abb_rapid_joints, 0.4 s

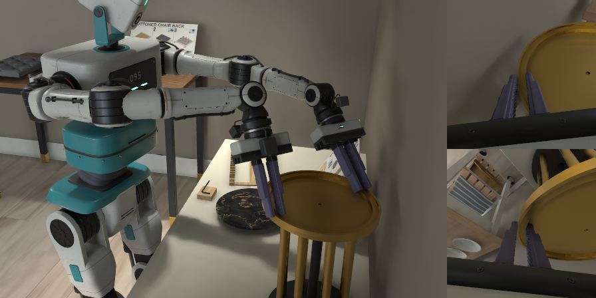R joints 103 17 -102 68 -105 85 85, 664 -176 355, 41 -28 -87, 57 82 0, 17. L joints 89 6 -84 32 93 -45 -11, 798 39 351, 61 -41 -68, -55 -83 0, 17. Torso joints 400. Base. Camera 1012 -1032 930, -44 79 -42, 87 49 0
T_ROB_R: MoveAbsJ [102.8,17.5,-101.5,67.6,-105.5,84.7,85.1], vmax, fine, tool0;
T_ROB_R: g_MoveTo 16.9;
T_ROB_L: MoveAbsJ [88.7,6.5,-84.4,32.5,92.7,-45.0,-11.0], vmax, fine, tool0;
T_ROB_L: g_MoveTo 17.3;
Set_torso [399.8];
Set_base [0.0,0.0,0.0];

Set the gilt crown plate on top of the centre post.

T_ROB_R: MoveAbsJ [102.7,17.6,-101.7,68.5,-106.1,84.8,85.4], vmax, fine, tool0;
T_ROB_R: g_MoveTo 0.4;
T_ROB_L: MoveAbsJ [88.7,7.1,-85.3,34.1,91.5,-43.9,-9.0], vmax, fine, tool0;
T_ROB_L: g_MoveTo 0.3;
Set_torso [398.9];
Set_base [-0.2,-0.1,0.0];
